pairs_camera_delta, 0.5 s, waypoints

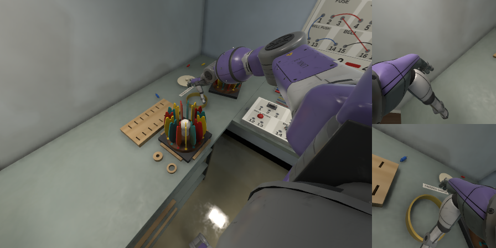R 56 -160 801, 0 65 76, -46 -68 57, 96, tips 15 -36 107, 21 128 108, 4 130 109, -13 129 106. L -461 61 139, 0 65 76, 65 58 -49, 96, tips 15 12 123, 21 -106 124, 4 -106 125, -13 -107 122. Base. Head -41 49. Camera 557, 0 -65 -76

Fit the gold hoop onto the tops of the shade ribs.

R: position x=+4 y=+16 z=+20 thumb thumb_x=+0 thumb_y=+5 thumb_z=+3 index index_x=+0 index_y=-3 index_z=+3 middle middle_x=+0 middle_y=-3 middle_z=+2 ring ring_x=+0 ring_y=-5 ring_z=+4 | L: position x=+0 y=+0 z=+1 rotation rx=-0.1 ry=+0.0 rz=-0.1 | base forward=+0 left=+0 turn_left=+0.0
